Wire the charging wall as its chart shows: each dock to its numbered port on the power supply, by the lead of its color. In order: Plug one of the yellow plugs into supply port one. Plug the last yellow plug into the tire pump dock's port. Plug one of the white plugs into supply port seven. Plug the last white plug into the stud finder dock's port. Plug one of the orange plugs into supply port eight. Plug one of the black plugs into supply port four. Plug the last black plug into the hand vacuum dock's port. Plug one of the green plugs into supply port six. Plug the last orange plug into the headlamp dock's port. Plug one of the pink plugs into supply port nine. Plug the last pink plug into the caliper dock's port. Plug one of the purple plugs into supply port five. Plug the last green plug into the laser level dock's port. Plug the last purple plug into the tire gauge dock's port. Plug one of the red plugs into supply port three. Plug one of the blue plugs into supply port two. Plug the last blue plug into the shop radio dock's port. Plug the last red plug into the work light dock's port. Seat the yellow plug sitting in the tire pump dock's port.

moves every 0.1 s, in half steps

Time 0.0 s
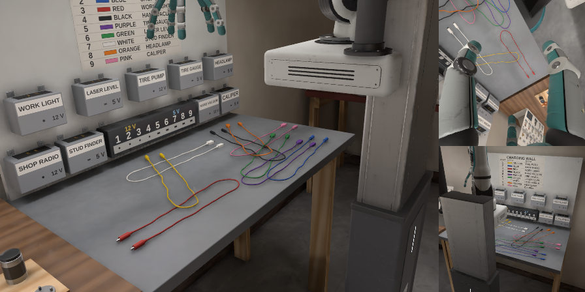C521 R479516488500600500437500423158t500410647i585472647m553573647r447573647l415472647e573413490

R502498501
Rt500508503i496502502m498497502r503497502l504502502
Rt500537510i482508507m488484507r512485507l518508507
Rt500569507i461516510m475466510r526467510l539517510
Rt500592490i450520508m467456508r534458508l550522508
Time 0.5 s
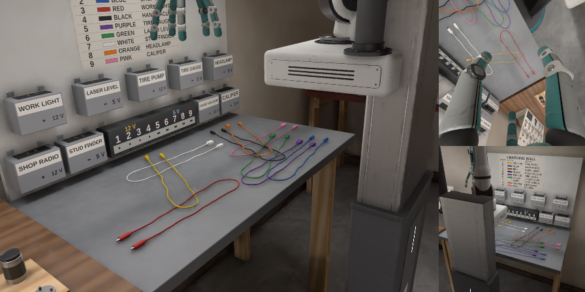C521 R479516488500600500437500423121t500443656i571479653m544560653r457561653l429479653e573413490

Rt500580476i454518503m470459502r531460502l545520503
Rt500548478m481474499r520475499
Ri490504499m494492499r506493499l511505499
Rt500506496m498498499r502498499l502500499
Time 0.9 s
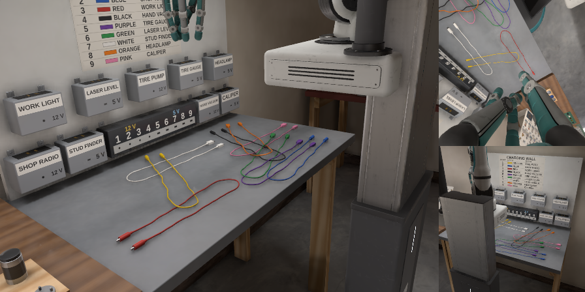C521 R479516488500600500437500423035t500519635i529495656m516523656r485525656l470497656e573413490

Rt500496503i495500491m498497492r502495492l507500491
Rt500491506i492499474m496495475r505490474l508497474
Rt500481512i497497457m500499458r499496459l505496458
Rt500483510i504496461m504504462r496503463l495494461
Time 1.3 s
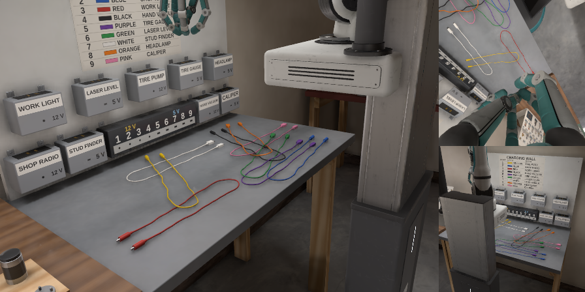C521 R479516488500600500437500423022t500516637i518496633m513516635r488515636l483497633e573413490

Rt500485509i508496476r497506474
Ri504498491m502504492l493497491
Rt500497501i503499497m501502497r498503496l496498497
Rm499500499r500500499
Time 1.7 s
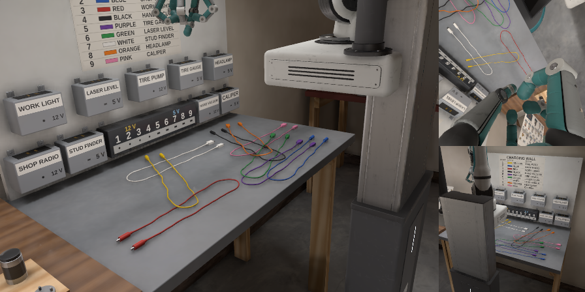C521 R479516488500600500437500423020t500501646i525492609m515521610r485521610l475492609e573413490

Rm497496502r503496502
Rm497496502r503496502
Rm497496502r503496502
Rm497495502r503496502
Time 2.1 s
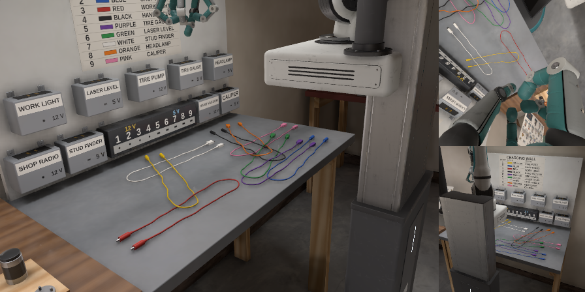C521 R479516488500600500437500423013t500500647i526492608m513518612r487518611l474491608e573413490

Rm497495501r503496501
Rm497495501r503496501
Rm498497502r503497502
Rm499499503
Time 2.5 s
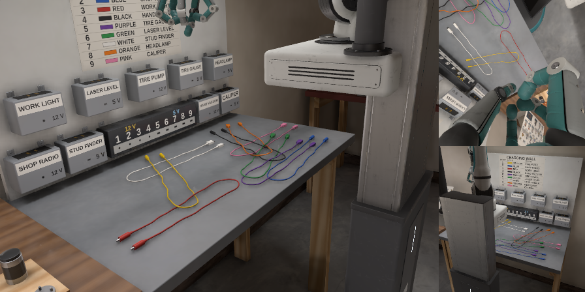C521 R479516488500600500437500423005t500500647i526492608m509512614r491513614l474491608e573413490

Rm500500504r501499503
Rm500500504r500500504
Rm500500504r499500504
Rm500501504r499500504
Rm501501504r499501504
Rm501501504r499501504
Rm501501504r499501504
R505498504m501502504r499501504
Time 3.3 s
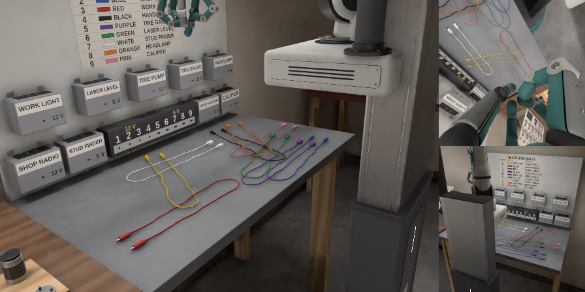C521 R479516488500600500437500423007t500500647i526492608m510514623r490514622l474491608e573413490

Rm501502504r499501504
Rm501502504r499502504
R504498501m501502504r499502504
Rm501502504r499502504
Rm501502504r499502504 B500499500
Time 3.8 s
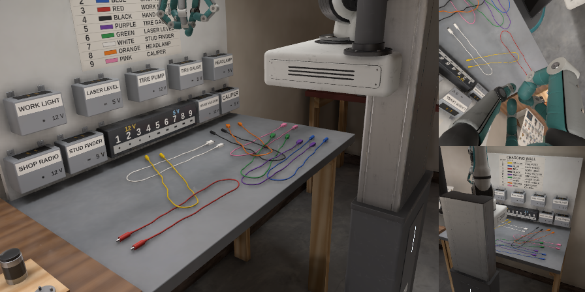C521 R480516488500600500437500423011t500500647i526492608m512517629r488516628l474491608e573413490

Rm501502504r499502504 B498491500
Rm502502504r499502504 B495477500
Rm502502504r499502504 B493464499
Rm502502504r498502504 B492455499
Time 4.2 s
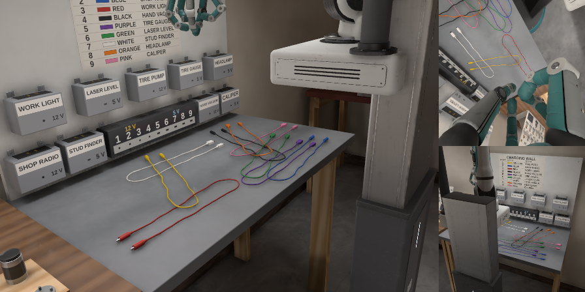C521 R486516494501600500437500423015t500500647i526492608m514519634r487519633l474491608e581413495

Rm502502504r498502504 B491451499
Rm502502503r498502504 B491454500
Rm502503503r498502503 B493462500
Rm502503503r498503503 B495474500
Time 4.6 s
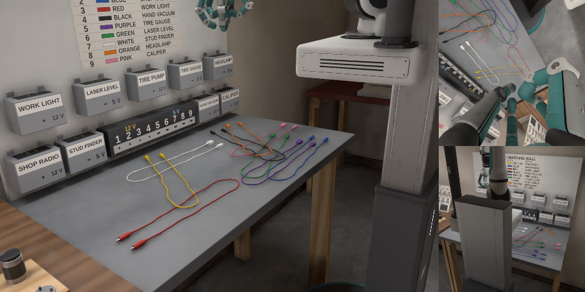C521 R503516508500600500436500423020t500500647i526492608m516522639r484521638l474491608e596413508

Rm502503503r498503503 B498489500
Rm502502503r498503503
Rm502503503r498503503
Rm502503503r498503503
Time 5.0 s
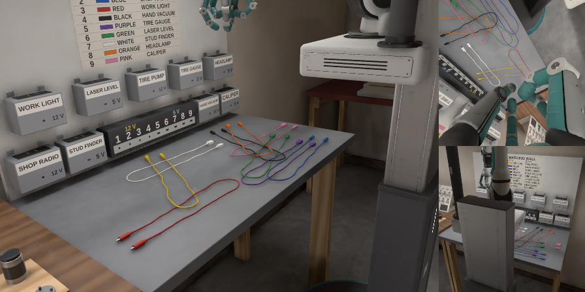C521 R504516509500600500436500423024t500500647i526492608m518525642r482524641l474491608e598413510

Rm502503503r498503503
Rm502503503r498503503
Rm502503503r498503503
hold
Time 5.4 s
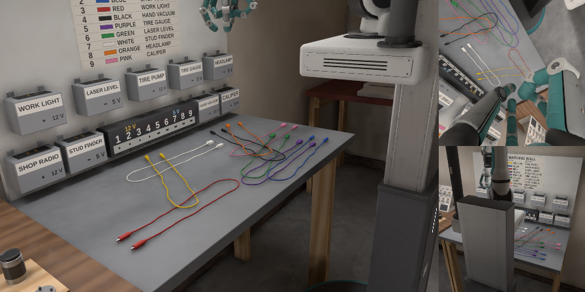C521 R505516509500600500436500423031t500500647i526492608m521529646r480528645l474491608e598413510

hold
R502500501
R503508503e500510500
R503522503e500524500
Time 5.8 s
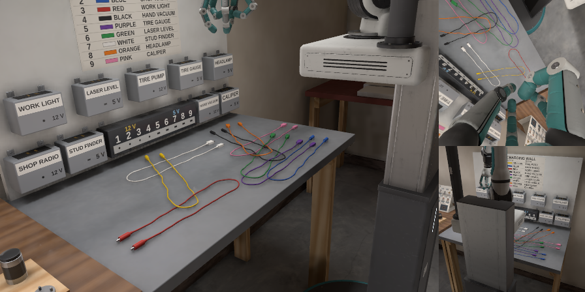C521 R504517509500600500436500423033t500500647i526492608m522530647r479529646l474491608e598413510

R504532501e500536500
R502542501e498540499
R502550501e494542500
R504548501e496542501
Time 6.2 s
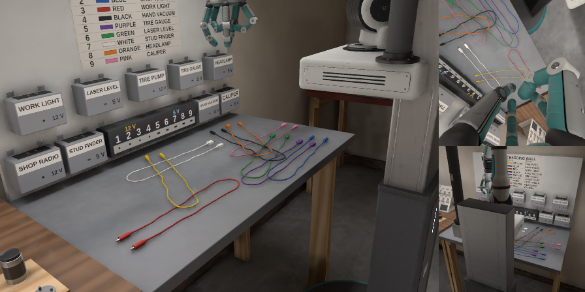C521 R504527509500600500436500423033t500500647i526492608m522530647r479529646l474491608e597422510

R504542501e500540500
R502538501e500540500
R502538501e498540499
R501536503e500540500
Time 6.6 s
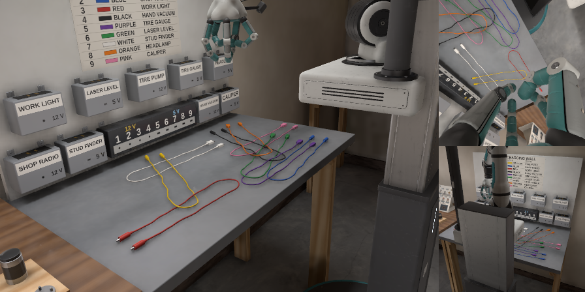C521 R504536509500600500436500423033t500500647i526492608m522530647r479529646l474491608e597431510

R501536503e500540500
R502538501e500540500
R504538501e500540500
R504540501e500540500
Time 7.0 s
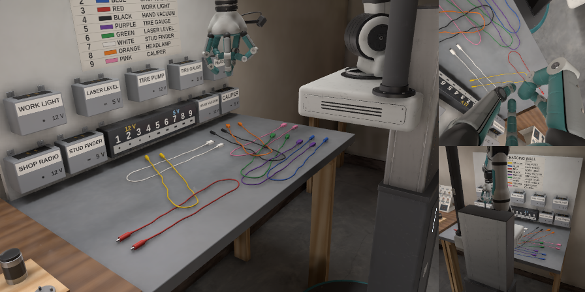C521 R504544509500600500436500423033t500500647i526492608m522530647r479529646l474491608e597440510

R502540501e498540499
R502536501e500540500
R502536501e500540500
R502536501e500540500
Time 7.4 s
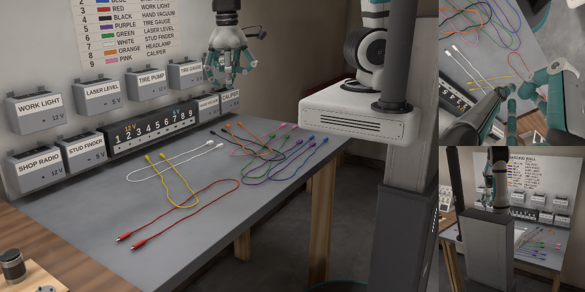C521 R504554509500600500436500423033t500500647i526492608m522530647r479529646l474491608e597449510

R502528501e504540499
R503514503e504526499
R504502501
hold
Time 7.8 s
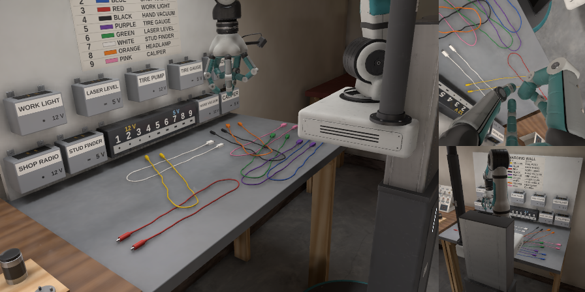C521 R504558509500600500436500423033t500500647i526492608m522530647r479529646l474491608e598454510

R502500501
hold
hold
R484506511506494500500
R465514524512486502500
